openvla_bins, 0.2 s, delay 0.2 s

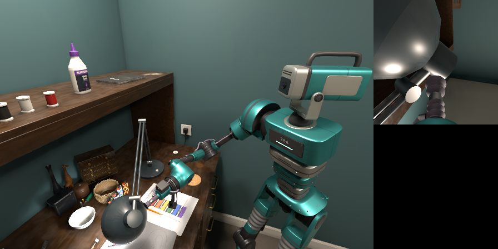R -133 263 568, -66 35 -66, 75 40 -53, 40. Camera 737, 1 -91 -42

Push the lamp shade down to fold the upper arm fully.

140 102 144 128 128 128 255
